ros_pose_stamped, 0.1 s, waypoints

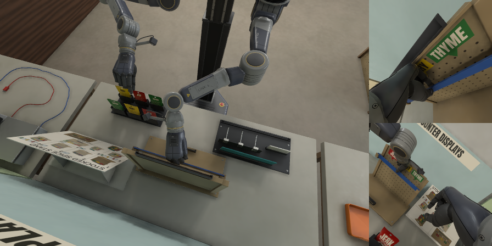R 512 -237 295, 41 9 -91, 88 21 42, 5, tips 15 32 125, 16 61 125, 6 44 75, -10 40 66, -21 39 60. L 722 23 208, 19 24 -95, -95 -19 -24, 0, tips 7 -40 124, 17 -52 126, 6 -45 62, -10 -43 56, -22 -42 51. Base. Camera 870 99 874, -42 -13 -90, -29 96 0
right_pose: {position: {x: 0.5116, y: -0.2374, z: 0.2951}, orientation: {x: 0.605, y: 0.766, z: 0.168, w: 0.136}}
right_gripper: {position: 0.0051}
right_thumb: {thumb_x: 0.0145, thumb_y: 0.0323, thumb_z: 0.1250}
right_index: {index_x: 0.0156, index_y: 0.0612, index_z: 0.1253}
right_middle: {middle_x: 0.0061, middle_y: 0.0435, middle_z: 0.0746}
right_ring: {ring_x: -0.0099, ring_y: 0.0399, ring_z: 0.0663}
right_little: {little_x: -0.0214, little_y: 0.0395, little_z: 0.0597}
left_pose: {position: {x: 0.7218, y: 0.0233, z: 0.2076}, orientation: {x: -0.772, y: 0.617, z: 0.001, w: 0.154}}
left_gripper: {position: 0.0000}
left_thumb: {thumb_x: 0.0069, thumb_y: -0.0398, thumb_z: 0.1237}
left_index: {index_x: 0.0172, index_y: -0.0523, index_z: 0.1259}
left_middle: {middle_x: 0.0064, middle_y: -0.0448, middle_z: 0.0625}
left_ring: {ring_x: -0.0101, ring_y: -0.0432, ring_z: 0.0563}
left_little: {little_x: -0.0218, little_y: -0.0416, little_z: 0.0510}
base: {forward: 0.0000, left: 0.0000, turn_left: 0.000}

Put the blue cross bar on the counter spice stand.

right_pose: {position: {x: 0.5114, y: -0.2377, z: 0.2956}, orientation: {x: 0.604, y: 0.767, z: 0.171, w: 0.136}}
right_gripper: {position: 0.0045}
right_thumb: {thumb_x: 0.0144, thumb_y: 0.0324, thumb_z: 0.1250}
right_index: {index_x: 0.0150, index_y: 0.0611, index_z: 0.1257}
right_middle: {middle_x: 0.0061, middle_y: 0.0432, middle_z: 0.0747}
right_ring: {ring_x: -0.0100, ring_y: 0.0400, ring_z: 0.0664}
right_little: {little_x: -0.0209, little_y: 0.0392, little_z: 0.0588}
left_pose: {position: {x: 0.7217, y: 0.0232, z: 0.2084}, orientation: {x: -0.772, y: 0.617, z: -0.002, w: 0.154}}
left_thumb: {thumb_x: 0.0122, thumb_y: -0.0525, thumb_z: 0.1198}
left_index: {index_x: 0.0184, index_y: -0.0424, index_z: 0.1225}
left_middle: {middle_x: 0.0063, middle_y: -0.0448, middle_z: 0.0633}
left_ring: {ring_x: -0.0101, ring_y: -0.0422, ring_z: 0.0559}
left_little: {little_x: -0.0213, little_y: -0.0407, little_z: 0.0517}
base: {forward: -0.0003, left: 0.0000, turn_left: 0.000}
